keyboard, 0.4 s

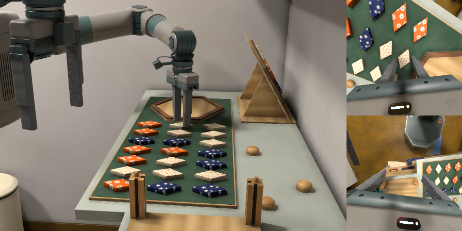R -216 236 724, 0 100 0, 37 0 93, 128. L 28 463 1310, 0 100 0, -49 0 87, 52. Base. Camera 500, 0 32 95, 100 0 0

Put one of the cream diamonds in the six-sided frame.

L> f2
